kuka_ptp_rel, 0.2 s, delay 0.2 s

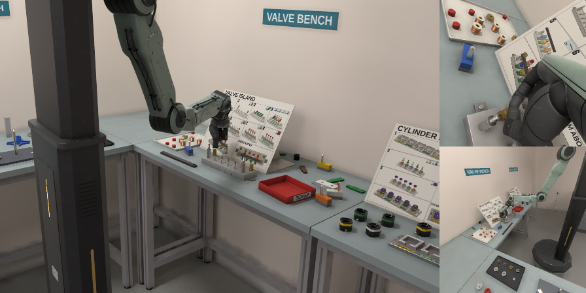R joints -23 19 76 17 -62 -28, 616 305 62, 0 0 -100, 67 74 0, 0, tips 22 48 128, 25 62 130, 8 54 75, -13 52 68. Torso joints 759. Base. Camera -507 -1139 666, 59 74 -31, 79 -61 3

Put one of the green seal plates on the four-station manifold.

PTP_REL {A1 0.45, A2 -4.29, A3 8.36, A4 -4.62, A5 -2.51, A6 8.15}
GRIP(17.7)
SET_thumb({thumb_x 0.2, thumb_y -3.8, thumb_z 0.3})
SET_index({index_x -0.2, index_y 4.4, index_z 0.3})
SET_middle({middle_x -0.5, middle_y 0.3, middle_z 4.7})
SET_ring({ring_x 0.1, ring_y -1.7, ring_z 3.4})
